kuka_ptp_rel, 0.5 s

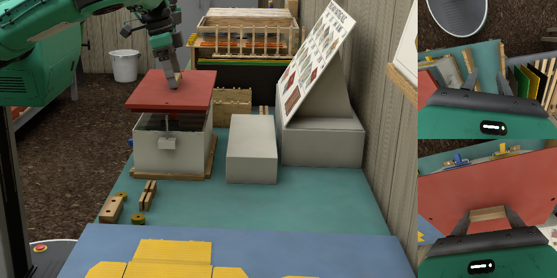R joints 116 33 -103 127 -87 79 -88, 460 -90 990, 25 -1 -97, 0 100 -1, 80. L joints 125 57 -110 135 -70 84 -126, 390 227 1001, 0 0 -100, 34 94 0, 43. Torso joints 553. Base. Camera 652 -1400 1344, -8 93 -36, 100 8 0

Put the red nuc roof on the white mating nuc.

R: PTP_REL {A1 -0.90, A2 -0.06, A3 -0.36, A4 0.29, A5 -1.02, A6 -0.71, A7 0.71}
R: GRIP(60.4)
L: PTP_REL {A1 0.02, A2 0.05, A3 0.01, A4 0.01, A5 0.01, A6 0.02, A7 -0.03}
